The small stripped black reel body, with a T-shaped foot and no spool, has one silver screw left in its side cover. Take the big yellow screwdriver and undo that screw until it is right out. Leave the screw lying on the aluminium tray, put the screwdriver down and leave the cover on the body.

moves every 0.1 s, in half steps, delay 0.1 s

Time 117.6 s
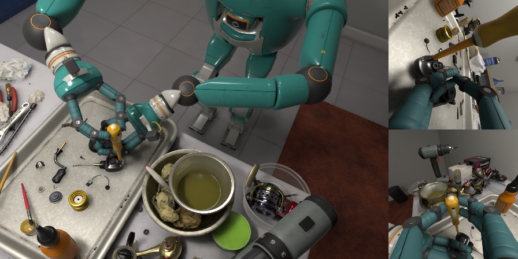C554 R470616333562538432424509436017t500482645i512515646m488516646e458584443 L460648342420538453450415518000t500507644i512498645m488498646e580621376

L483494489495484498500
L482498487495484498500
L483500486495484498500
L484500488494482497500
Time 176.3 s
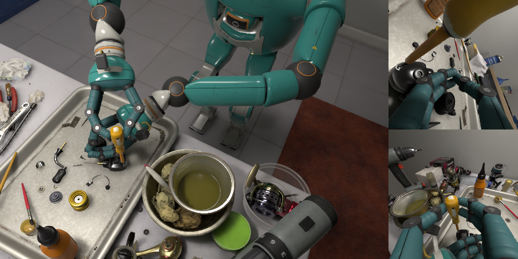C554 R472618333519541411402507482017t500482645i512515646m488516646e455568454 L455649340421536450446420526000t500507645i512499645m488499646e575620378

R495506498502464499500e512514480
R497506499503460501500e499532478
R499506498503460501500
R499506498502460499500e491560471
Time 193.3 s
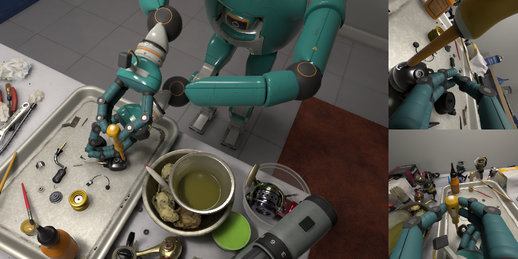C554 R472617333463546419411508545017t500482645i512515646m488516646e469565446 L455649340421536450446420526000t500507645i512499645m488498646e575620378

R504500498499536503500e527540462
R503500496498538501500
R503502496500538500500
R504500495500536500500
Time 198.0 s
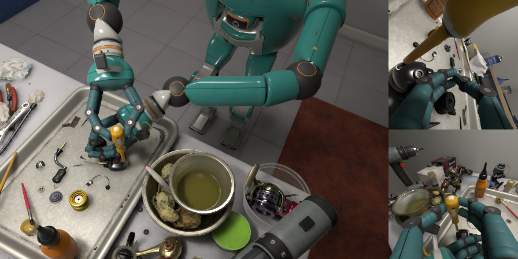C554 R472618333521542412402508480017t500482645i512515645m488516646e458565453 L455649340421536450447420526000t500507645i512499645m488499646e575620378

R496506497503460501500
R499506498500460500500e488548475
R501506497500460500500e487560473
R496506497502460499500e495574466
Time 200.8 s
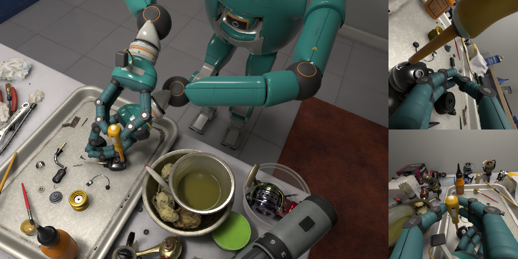C554 R472617333472543414406507534017t500482645i512515646m488516646e458572448 L455649340421536450446420526000t500507645i512499645m488498646e575620378

R504500498500538500500t500516493i500486495m500489496
R504500498498536501500t500518492i500485494m500488495
R503502496498536501500t500516494i500486495m500489496
R503502496501538502500
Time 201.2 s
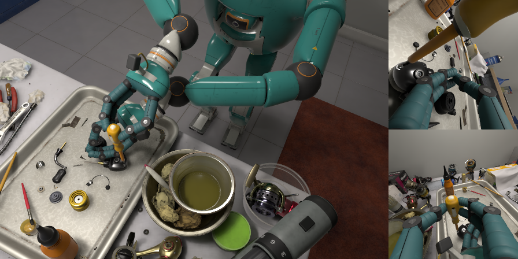C554 R473617333449543425419508559017t500482645i512515646m488516646e469573441 L455649340421536450446420526000t500507645i512499645m488498646e575620378

R504500495501538502500
R505500497500538500500
R505502497500536500500
R504504495500528500500
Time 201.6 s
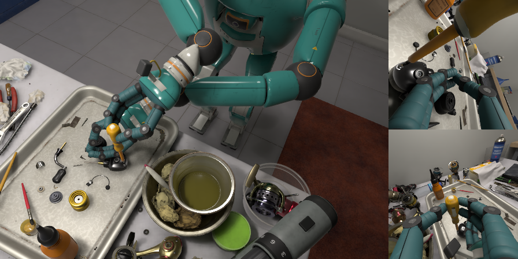C554 R473617333430543443440507579017t500482645i512515646m488516646e483578433 L455649340421536450446420526000t500507645i512499645m488498646e575620378

R503504496500518500500
hold
R500500500498502501500
R500500500
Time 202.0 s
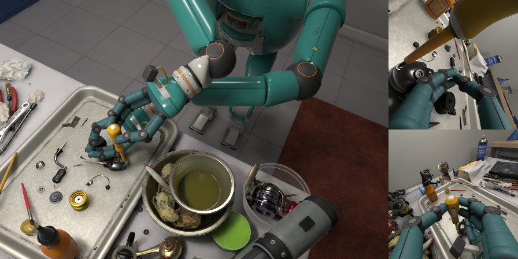C554 R473618333423543454452507587017t500482645i512515646m488516646e492584429 L455649340421536450446420526000t500507645i512499645m488498646e575620378

hold
hold
R497504499
R497506499
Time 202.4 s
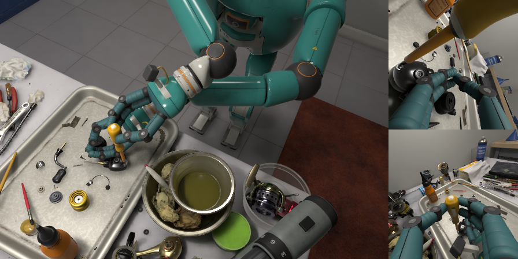C554 R473617333422543454452508587017t500482645i512515646m488516646e492584429 L455649340421536450446420526000t500507645i512499645m488498646e575620378

R497506499
R500506500
R500508500
R499508498t500518493i500485494m500488496
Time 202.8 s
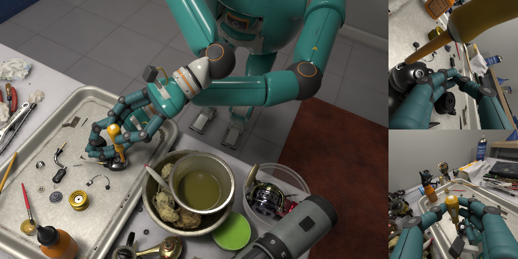C554 R473618333422542454452508587017t500482645i512515646m488516646e492584429 L455649340421536450446420526000t500507645i512499645m488498646e575620378

Rt500520491i500483493m500486495 Lt500498499
Rt500522490i500482492m500484494
Rt500523489i500481491m500483493
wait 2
R497508499500484500500
R496508500500468500500
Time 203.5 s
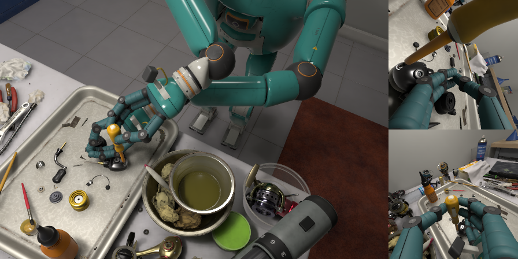C554 R473618333423542452451508587017t500482645i512515646m488516646e492584429 L455649340421536450446420526000t500507645i512499645m488498646e575620378

R493508504502462499500
R495508503502460499500 L499510498
R496508500502460499500
R494508501502460499500
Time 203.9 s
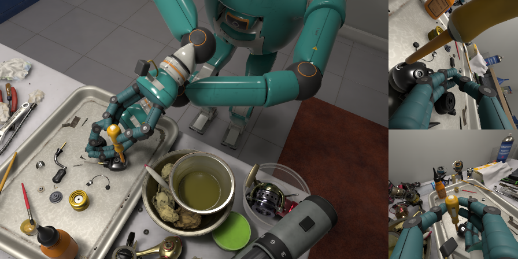C554 R473618333439541432428508569017t500482645i512515646m488516646e477576436 L455649340421536450446420526000t500507645i512499645m488498646e575621378

R494508501502460499500
R494508501502460499500
R496508500502460499500
R496508500502460499500
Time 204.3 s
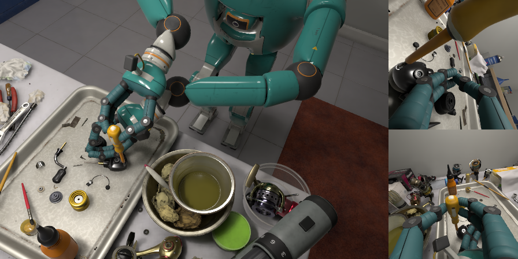C554 R472618333461542418411508546017t500482645i512515646m488516646e464573444 L455649340421536450446420526000t500507645i512499645m488498646e575621378

R496508500502460499500
R496508500502460499500
R493508499502460499500e468500529
R495510498502460499500
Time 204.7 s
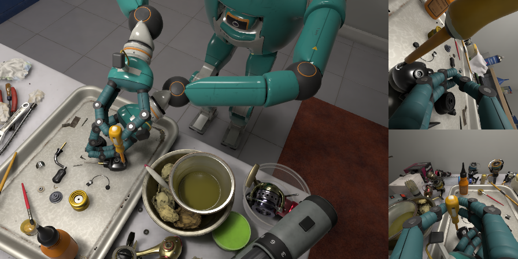C554 R472618333487542410402508518017t500482645i512515646m488516646e453574451 L455649340421536450446420526000t500507645i512499645m488498646e575621378

R495510498503460501500
R496512500503460501500
R495510498502464499500
R494508497499470498500e555456484
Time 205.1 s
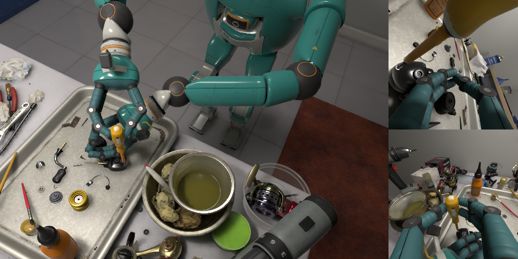C554 R473618333513542410401508489016t500482645i512515645m488516646e452571455 L455649340421536450446420526000t500507645i512499645m488498646e575621378

R494506497500472500500e536484482
R495506498502468499500 L499510498
R497506499503464501500
R499506498501460502500e487544477
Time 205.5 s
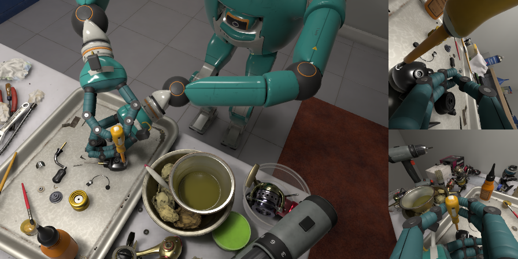C554 R472618333534542416406508467017t500482645i512515645m488516646e461565451 L455649340421536450446420526000t500507645i512499645m488499646e575621378

R499506498500460500500e479560475
R496506497502460499500
R499506498502464499500e499572464
R499508498500478500500
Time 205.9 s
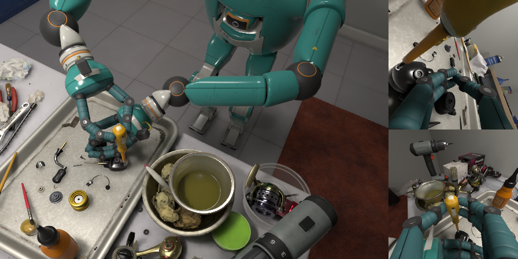C554 R473618333556542429420508441017t500482645i512515645m488516646e459576446 L455649340421536450446420526000t500507645i512499645m488499646e575621378

hold
hold
hold
R500502500
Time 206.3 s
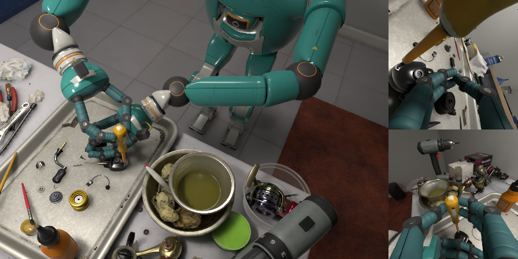C554 R473618333560542432423507436017t500482645i512515645m488516646e459582443 L455649340421536450446420526000t500507645i512499645m488499646e575620378

R499496498502502499500
R499494498502516499500
R500494500500530500500t500518492i500486494m500488495
R499496503500536500500i500486495m500488496
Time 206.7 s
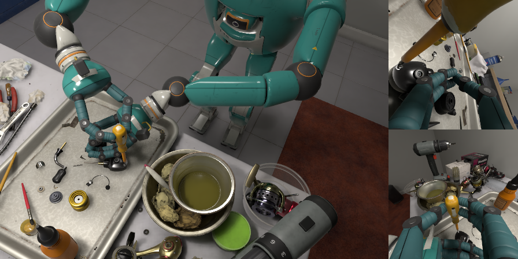C554 R472617333555542428418508443017t500482645i512515645m488516646e458579445 L455649340421536450446420526000t500507645i512499645m488498646e575620378

R501500502500538500500t500516493i500487495m500489496
R500502500501538502500
R500500500501536502500t500517492i500485494m500488495
R500500500500538500500t500516493i500486495m500489496
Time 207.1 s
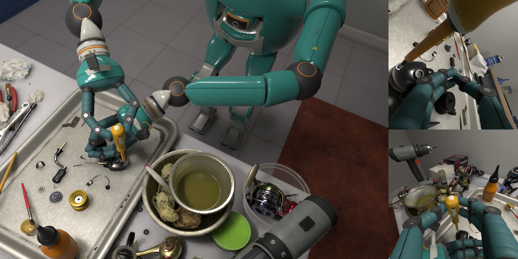C554 R472617333532542415406508468017t500482645i512515646m488516646e457569452 L455649340421536450446420526000t500507645i512499645m488498646e575620378

R503500501500538500500
R503502501500538500500
R502500499500538500500e495508498
R501502497500538500500e493518492
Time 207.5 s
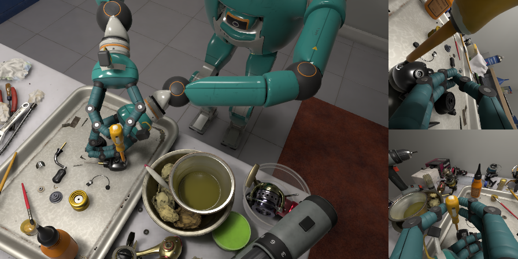C554 R472617333507542410400508496017t500482645i512515646m488516646e456566455 L455649340421536450446420526000t500507645i512499645m488498646e575620378

R502504499501536502500e497524486
R502502499501536502500e501526481
R502502499500538500500
R504500498500538500500
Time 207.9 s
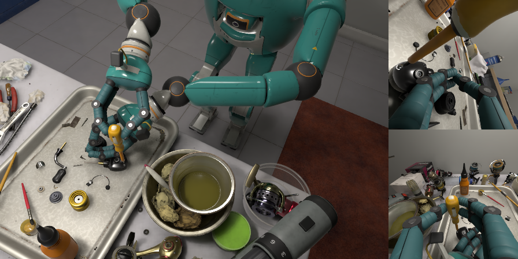C554 R472617333482543411403508523017t500482645i512515646m488516646e455571452 L455649340421536450446420526000t500507645i512499645m488498646e575621378

R504500498500538500500
R503500496500538500500
R504502498500538500500
R504502498501538502500
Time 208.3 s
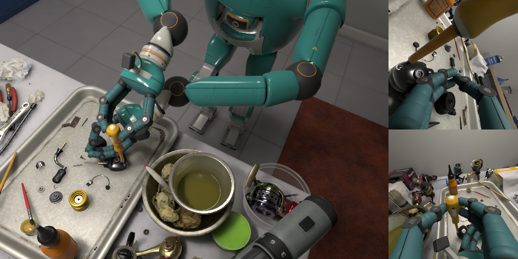C554 R472617333458543420414508550017t500482645i512515646m488516646e464571445 L455649340421536450446420526000t500507645i512499645m488498646e575620378

R503500496499538503500
R504500495498538501500
R504502495500538500500
R505502497500536500500
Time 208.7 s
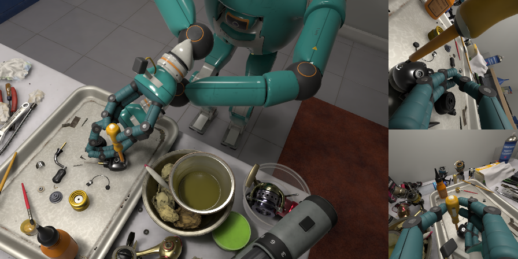C554 R473617333436542435432508573017t500482645i512515646m488516646e477574437 L455649340421536450446420526000t500507645i512499645m488498646e575620378

R505500497500534500500
R504502498500528500500
R501504497501518502500
R499502498500510500500
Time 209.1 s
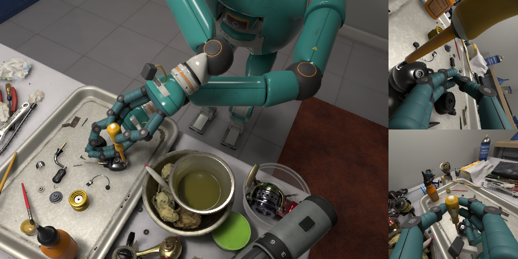C554 R473617333423543452450508586017t500482645i512515646m488516646e490581430 L455649340421536450446420526000t500507645i512499645m488498646e575620378

hold
hold
hold
R499502498
R499504498501498502500
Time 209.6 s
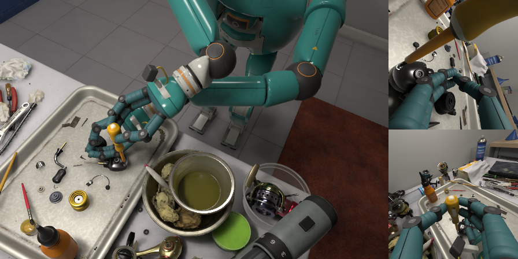C554 R473618333422543454453508588017t500482645i512515646m488516646e493583429 L455649340421536450446420526000t500507645i512499645m488498646e575620378

R497508499
R497508499
hold
R502508499t500517493i500485494m500488496
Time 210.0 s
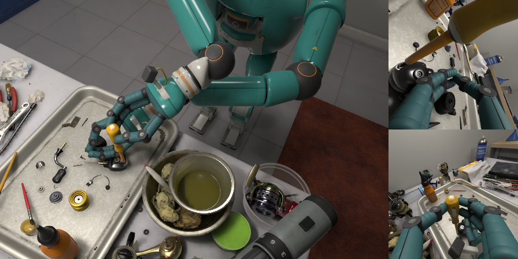C554 R473618333422542454452508587017t500482645i512515646m488516646e492583429 L455649340421536450446420526000t500507645i512499645m488498646e575620378

Rt500520492i500483493m500486495
Rt500522490i500481492m500484494
Rt500523489i500480491m500483493
hold
R499508498502498499500
R497508499502484499500
R496508500502468499500
R495508503502462499500
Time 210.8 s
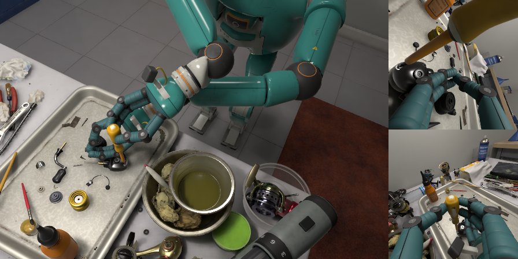C554 R473618333424542450448507585017t500482645i512515646m488516646e489581431 L455649340421536450446420526000t500507645i512499645m488498646e575620378

R496508502502462499500
R496508500501460497500
R494508501501460497500
R495508503502460499500e442482539
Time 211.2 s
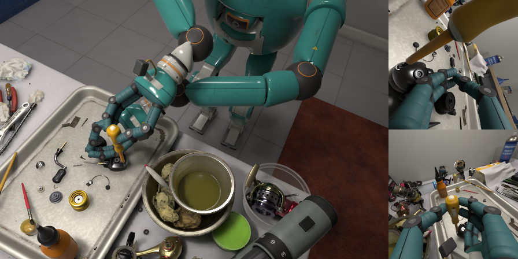C554 R472618333442542431426507567017t500482645i512515646m488516646e474574438 L455649340421536450446420526000t500507645i512499645m488498646e575621378

R496508502502460499500
R496508500502460499500
R496508500502460499500
R496508500502460499500
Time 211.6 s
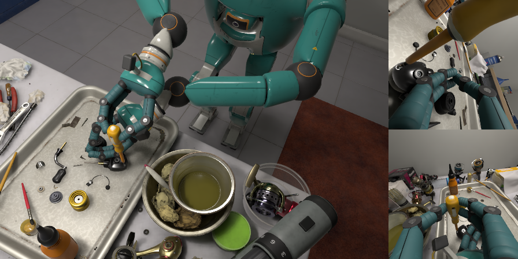C554 R472618333464542417410508543017t500482645i512515646m488516646e462572446 L455649340421536450446420526000t500507645i512499645m488499646e575621378

R496508500502460499500
R495508498502460499500
R495510498503458501500
R496510500502458499500
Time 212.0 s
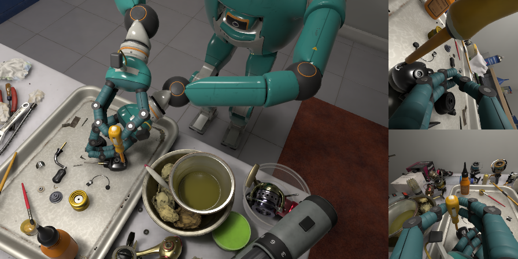C554 R472618333490542410401508515017t500482645i512515646m488516646e453573453 L455649340421536450446420526000t500507645i512499645m488499646e575621378

R497512499502460499500
R495510498500464500500
R494508497500468500500e550462484
R494506497500468500500e532490480
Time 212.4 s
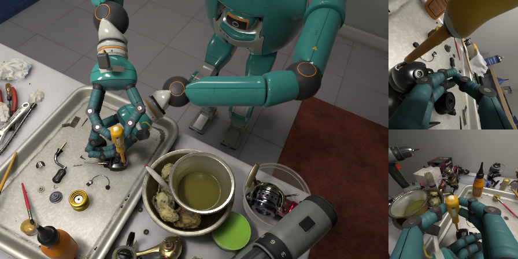C554 R472618333516542411401507485016t500482645i512515646m488516646e456567454 L455649340421536450446420526000t500507645i512499645m488499646e575621378

R496506497502464499500e512514480
R499506498503460501500e496534480
R499506498503460501500
R499506498500460500500e489560472
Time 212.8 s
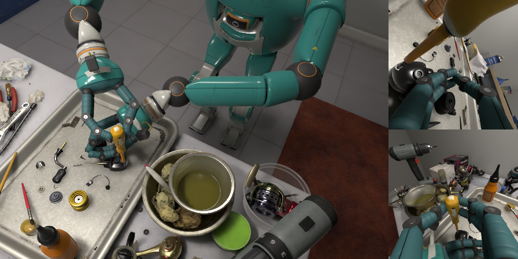C554 R472618333539542418409507460017t500482645i512515646m488516646e459569450 L455649340421536450446420526000t500507645i512499645m488499646e575621378

R500506496500460500500
R495508498502470499500
hold
R500508500500496500500
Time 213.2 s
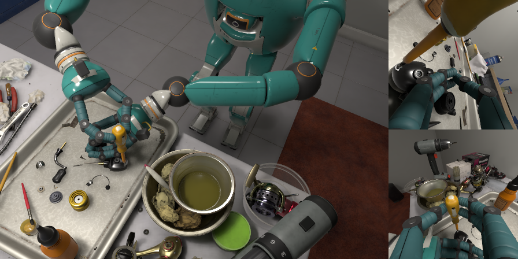C554 R472618333559543432422507437017t500482645i512515646m488516646e459581443 L455649340421536450446420526000t500507645i512499645m488499646e575620378

R502508499
hold
R502504499
R502498499
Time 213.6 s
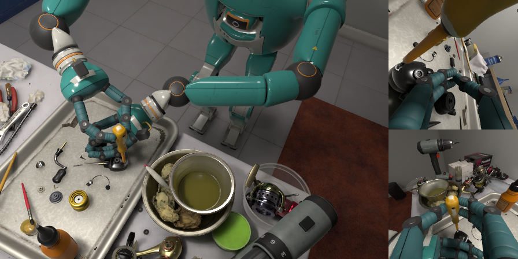C554 R472618333560542432423507436017t500482645i512515646m488516646e459582443 L455649340421536450446420526000t500507645i512499645m488499646e575621378

R502494499502508499500e493482516
R502494499500522500500t500517493i500485494m500488496
R500494500500534500500t500515494i500486494m500489496
R501498502500538500500t500517493i500485494m500488496
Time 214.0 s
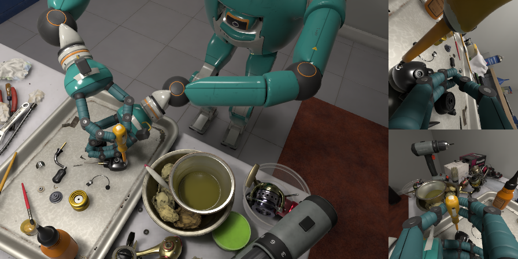C554 R473617333553542426417507445017t500482645i512515646m488516646e458578446 L455649340422536450446420526000t500507645i512499645m488498646e575620378

R501500502500538500500t500516493i500486494m500489496
R498500501501538502500
R500500500501538502500t500516494
R501502502500536500500
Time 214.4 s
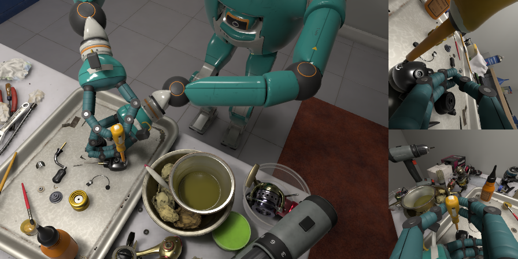C554 R472617333529543414404507471017t500482645i512515646m488516646e457568453 L455649340421536450446420526000t500507645i512499645m488498646e575621378

R501502502500536500500
R502500499500538500500
R503502496500538500500e494514494
R501504497500538500500e492524489
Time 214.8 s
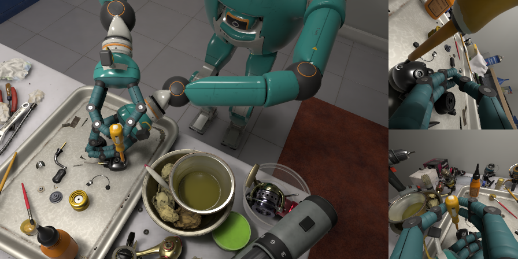C554 R472617333504542409400508499017t500482645i512515646m488516646e457565455 L455649340421536450446420526000t500507645i512499645m488498646e575621378

R500502500501538502500e496526484
R504500500501538502500e508522477
R502502499500538500500
R501502497500538500500
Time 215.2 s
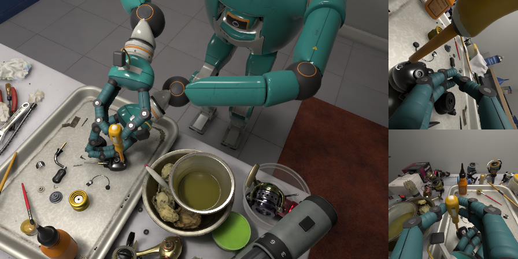C554 R472617333478543412404507527017t500482645i512515646m488516646e456570451 L455649340421536450446420526000t500507645i512499645m488498646e575620378

R503500496500538500500
R504500498500538500500t500518492i500485494m500488495
R504500498500538500500t500516493i500486495m500489496
R503500496498536501500
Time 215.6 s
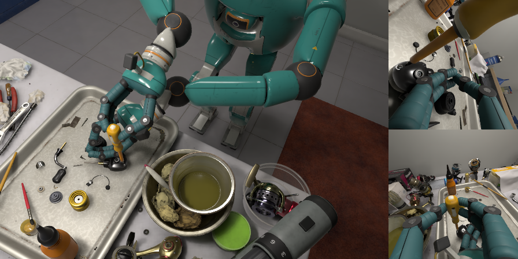C554 R472617333455543422416508553017t500482645i512515646m488516646e466571444 L455649340421536450446420526000t500507645i512499645m488498646e575620378

R503502496499536503500
R503502496501538502500
R505502497500538500500
R505500497500538500500
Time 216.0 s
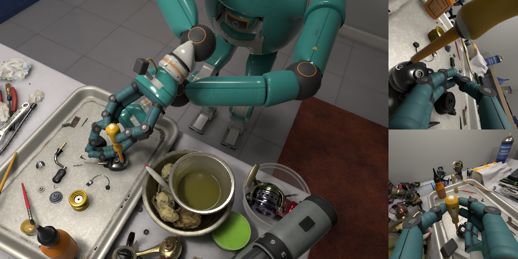C554 R472617333434543438434507575017t500482645i512515646m488516646e478574436 L455649340421536450446420526000t500507645i512499645m488498646e575620378

R503500496500532500500
R503504496500522500500
R502504499500514500500
hold
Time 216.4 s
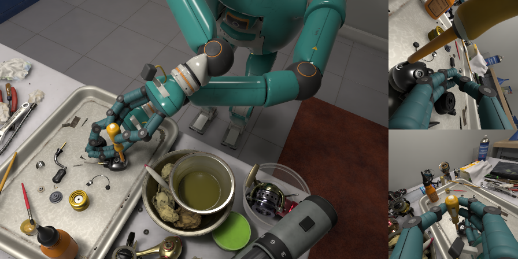C554 R473617333423543453451508587017t500482645i512515646m488516646e491582430 L455649340421536450446420526000t500507645i512499645m488498646e575620378

hold
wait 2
R499502498
R499504498
R499506498
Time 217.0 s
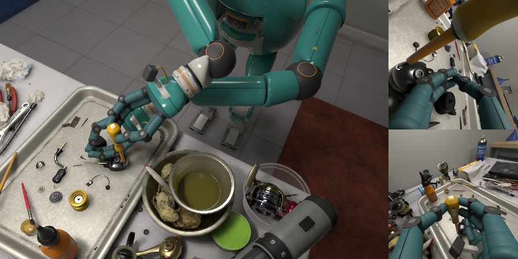C554 R473618333422543454452507588017t500482645i512515646m488516646e493583429 L455649340421536450446420526000t500507645i512499645m488498646e575620378

R500506500502500499500
R500506500
R499508498
Rt500519492i500484493m500487495
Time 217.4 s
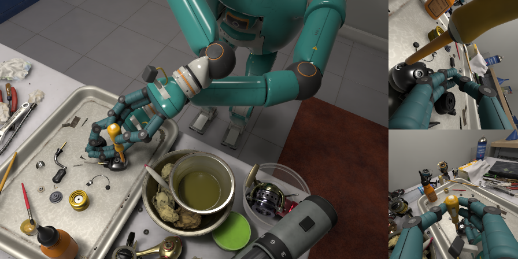C554 R473618333422543454452507588017t500482645i512515646m488516646e493583429 L455649340421536450446420526000t500507645i512499645m488498646e575620378

Rt500521490i500482492m500485494
Rt500523489i500480491m500483493
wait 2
R497508499500484500500
R496508500500468500500
R493508504501460497500e428452535
